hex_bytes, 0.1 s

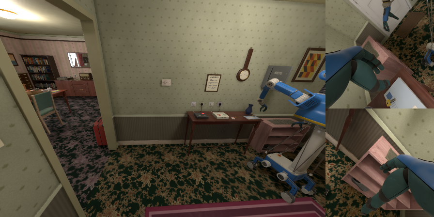R 2048 864 1389, 4 100 0, -3 0 100, 96, tips 15 -12 123, 21 106 124, 4 106 125. L 1617 680 1583, 2 99 11, -100 2 3, 30, tips 15 -24 124, 21 -69 125, 4 -69 125. Base. Camera 838, 1 40 92, 100 -3 0

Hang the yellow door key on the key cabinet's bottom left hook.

8008008008008008000008008008008008008008008008008137FA8127EC82883FB08800800800800800800800800800800800800
